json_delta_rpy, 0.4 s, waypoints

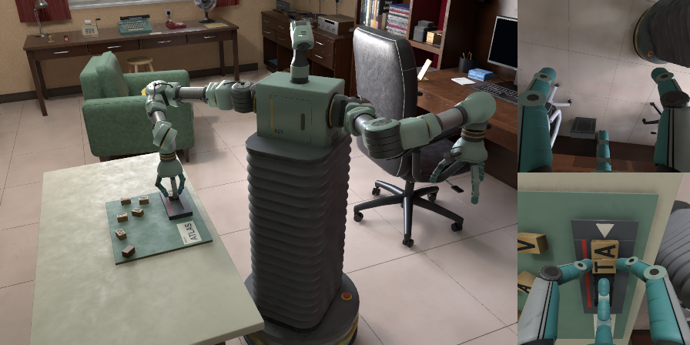R 312 -392 44, 0 1 -100, -35 94 1, 32, tips 0 -27 146, 24 14 146, -15 9 143. L 164 588 251, 0 0 -100, 0 -100 0, 142, tips 0 82 147, 71 -41 147, -71 -41 147. Base. Camera 1472 645 927, -77 -44 -47, -48 88 -3

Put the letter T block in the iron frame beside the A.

{"right": {"position": {"x": -0.8, "y": -0.5, "z": -0.4}, "rotation": {"roll": -0.1, "pitch": -0.1, "yaw": -0.1}, "grip": 0.22, "thumb": {"thumb_x": 0.0, "thumb_y": -0.1, "thumb_z": 0.0}, "index": {"index_x": 0.4, "index_y": 0.1, "index_z": 0.0}, "middle": {"middle_x": -0.3, "middle_y": 0.5, "middle_z": -0.1}}, "left": {"position": {"x": -0.4, "y": -0.2, "z": 0.2}, "rotation": {"roll": 0.0, "pitch": -0.1, "yaw": 0.0}}, "base": {"forward": -0.1, "left": -0.1, "turn_left": 0.0}}
